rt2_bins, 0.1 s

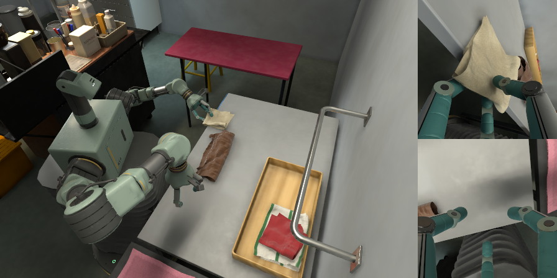R 378 -171 959, 0 0 -100, -91 -41 0, 69, tips 0 -43 146, 37 21 146, -37 21 147. L 411 411 785, 73 -51 -45, 44 -15 88, 22, tips 0 18 146, 17 -10 147, -17 -10 146. Base. Camera 547 -664 1769, -9 68 -73, 100 9 -4

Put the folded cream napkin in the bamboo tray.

0 128 128 128 128 128 128 130 128 128 128 128 128 128 128 128 128 128 128 129 128 128 128 231 128 127 128 126 128 128 129 129 128 128 128 128
